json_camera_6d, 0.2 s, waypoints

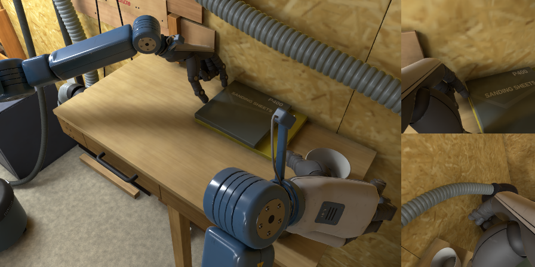R 241 73 616, 27 -16 95, 92 35 -20, 136, tips 21 -15 175, 30 148 177, 6 149 178, -18 150 173, -40 147 146. L 44 -142 1084, 42 83 36, -63 55 -55, 52, tips 21 -16 177, 22 -117 178, 9 -62 105, -15 -57 94, -30 -56 85. Camera 718, 0 -70 -72
{"right": {"position": [0.241, 0.073, 0.616], "rotation": [0.297, -0.924, -0.242, 0.916, 0.347, -0.200], "gripper": 0.136, "thumb": [0.021, -0.015, 0.175], "index": [0.030, 0.148, 0.177], "middle": [0.006, 0.149, 0.178], "ring": [-0.018, 0.150, 0.173], "little": [-0.040, 0.147, 0.146]}, "left": {"position": [0.044, -0.142, 1.084], "rotation": [0.656, -0.001, -0.754, -0.628, 0.554, -0.547], "gripper": 0.052, "thumb": [0.021, -0.016, 0.177], "index": [0.022, -0.117, 0.178], "middle": [0.009, -0.062, 0.105], "ring": [-0.015, -0.057, 0.094], "little": [-0.030, -0.056, 0.085]}}

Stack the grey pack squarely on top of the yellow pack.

{"right": {"position": [0.241, 0.073, 0.616], "rotation": [0.296, -0.924, -0.243, 0.917, 0.346, -0.200], "gripper": 0.136, "thumb": [0.021, -0.015, 0.175], "index": [0.030, 0.148, 0.177], "middle": [0.006, 0.149, 0.178], "ring": [-0.018, 0.150, 0.173], "little": [-0.040, 0.147, 0.146]}, "left": {"position": [0.063, -0.133, 1.075], "rotation": [0.655, -0.003, -0.755, -0.625, 0.560, -0.545], "gripper": 0.051, "thumb": [0.021, -0.017, 0.177], "index": [0.022, -0.117, 0.178], "middle": [0.009, -0.062, 0.105], "ring": [-0.015, -0.057, 0.094], "little": [-0.030, -0.056, 0.085]}}
